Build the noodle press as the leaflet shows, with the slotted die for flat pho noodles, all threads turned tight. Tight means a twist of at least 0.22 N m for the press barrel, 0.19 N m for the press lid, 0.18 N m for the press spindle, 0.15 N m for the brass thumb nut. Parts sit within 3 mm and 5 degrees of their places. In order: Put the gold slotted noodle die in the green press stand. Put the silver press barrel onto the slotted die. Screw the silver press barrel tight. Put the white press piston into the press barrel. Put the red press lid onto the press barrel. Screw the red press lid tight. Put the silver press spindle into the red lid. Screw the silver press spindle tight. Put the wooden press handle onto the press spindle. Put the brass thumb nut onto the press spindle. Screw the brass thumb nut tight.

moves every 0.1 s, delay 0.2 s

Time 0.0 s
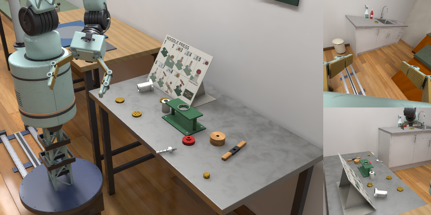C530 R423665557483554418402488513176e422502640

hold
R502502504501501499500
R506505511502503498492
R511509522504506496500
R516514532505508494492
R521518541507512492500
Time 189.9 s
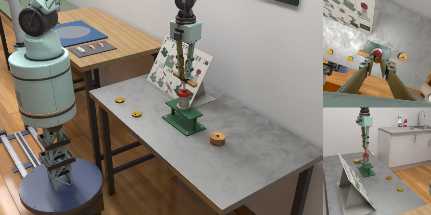C530 R528689652500600499567500426027e455513671

R500500500500543499500
R500500500500540500510
R500500500500527500500
R500500500500513500500
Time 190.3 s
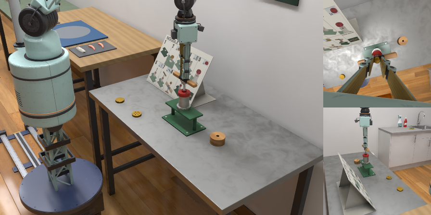C530 R528689652501600500512499401027e455513671

R500500500500504500500
hold
hold
hold
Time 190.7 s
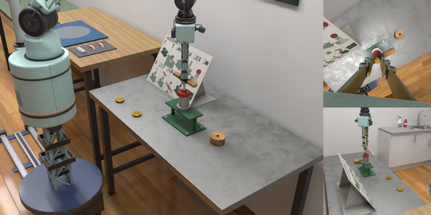C530 R528689652500600499493499400027e455513671

hold
hold
R500500500500484500500
R500500500500467500500
R500500500500459500500
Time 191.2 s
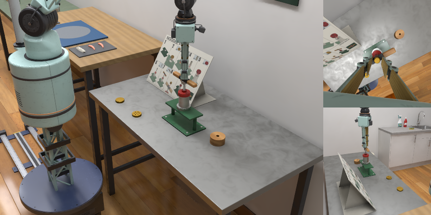C530 R528689652500600499493499400037e455513671

R500500500500458500500
R500500500500458500500
R500500500500459500500
R500500500499459500500
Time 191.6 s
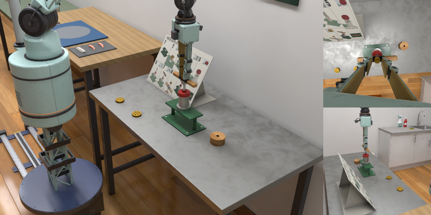C530 R528689652501600500544499410037e455513671

R500500500499459500500
R500500500500458501500
R500500500500458501500
R501500500500459500500
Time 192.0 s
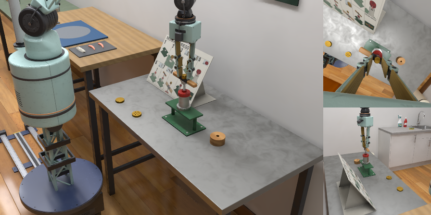C530 R528689652501600499587499451037e455513672

R500500501500459500500
R500500500500459500500
R500501500500459500500
R500500500500459500500
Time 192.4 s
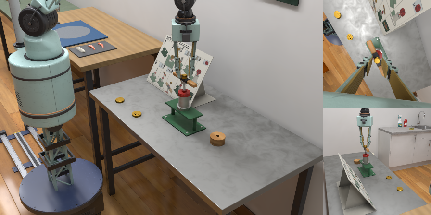C530 R528689652501600500600499509037e455513671

R500500500500461500475
R500500500499473500500
R500500500499487500500
hold
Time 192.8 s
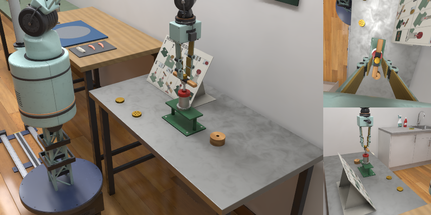C530 R528690652501600500578500563037e455513671

hold
hold
hold
hold
R500499500500515500500
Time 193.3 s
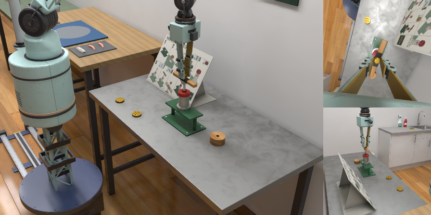C530 R528690652501600499570500571027e455513672

R500500500500531500500
R500500500501539500500
R500499500501539500500
R500500500501539500500
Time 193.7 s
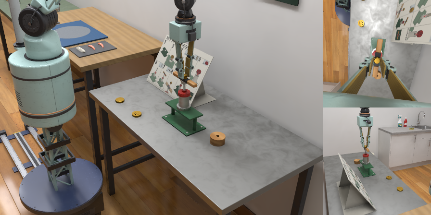C530 R528690652501600499587500549027e455513672

R500500500500539500500
R500500500500539500500
R500499500500539500500
R500500500500539499500
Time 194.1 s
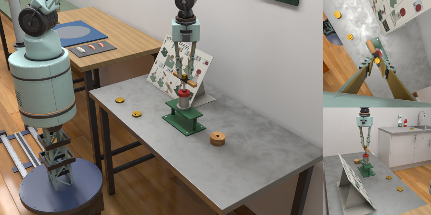C530 R528690652500600499600500494027e456514671

R500500500500538499500
R500499500500534499500
R500499500500530500500
R500500500500529500500
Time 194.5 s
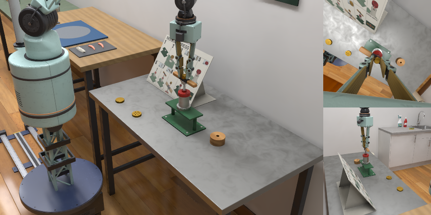C530 R528690652500600500582500443027e456514671

R500500500500529500500
R499500500500529499500
R499500500500528499500
R500500500500522500500
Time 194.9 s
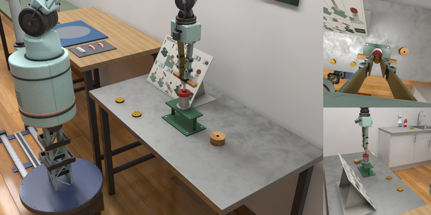C530 R528690652500600500552500415027e456514671

R500500500500515501500
R500500500500511501500
R500500500500510500500
R500500500500508499500
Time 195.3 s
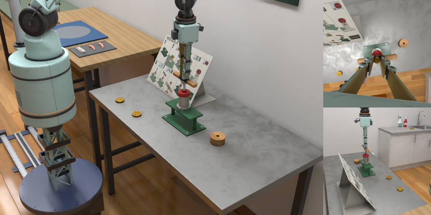C530 R528690652500600499527500404027e455514671

R500500500500505499500
R500500500500504500500
hold
R500500500500502500500
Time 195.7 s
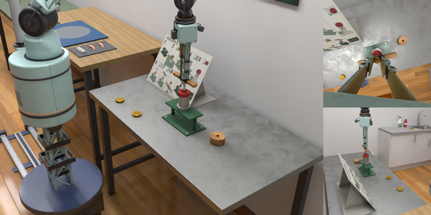C530 R528690652501600499518499402027e455513671

R500500500500502500500
hold
hold
R500499500500501500518
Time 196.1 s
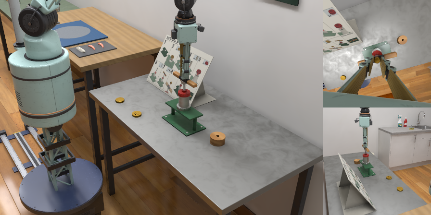C530 R528690652500600499516499401027e455514671

hold
hold
R500500500
hold
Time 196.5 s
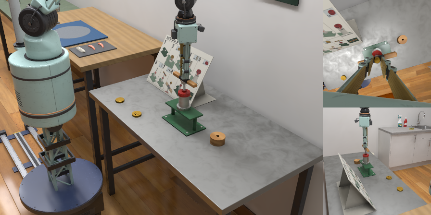C530 R528690652500600499515499401036e455514671

hold
R500498500
R500491500500500499500
R498483501499500497507
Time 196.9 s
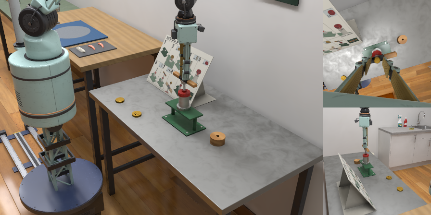C530 R528690652500600499515499401045e455514671

R493473502498500491500
R489468503496500485513
R485465504495500482500
R486467504495500482500
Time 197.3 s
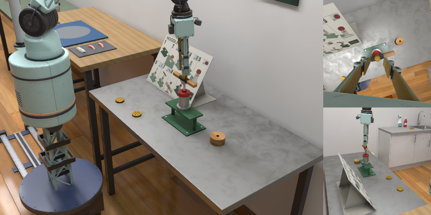C530 R527682653508600498515496401056e449508673

R490474503496500486500
R493482502498500491500
R498493501499499496500
R500498500500500499503
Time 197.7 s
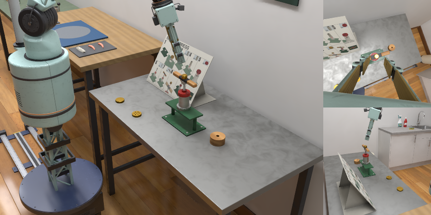C530 R521669654532594491513487402058e428495679

R501500500500500501503
R501500500500500501503
hold
hold
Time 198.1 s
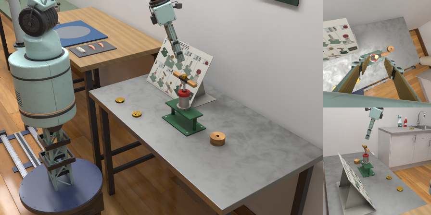C530 R521668654534594491513486402061e425493679

hold
hold
hold
hold
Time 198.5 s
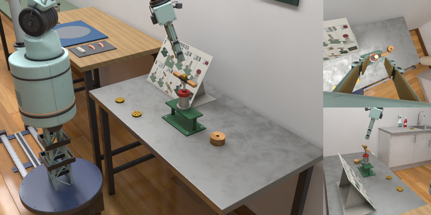C530 R521668654533594491513486402061e425493679

hold
hold
hold
hold
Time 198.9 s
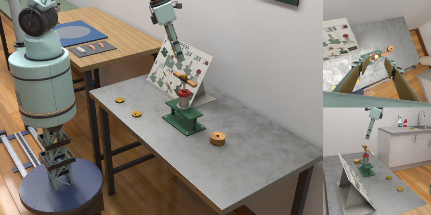C530 R521668654533594491513486402061e425493679

done
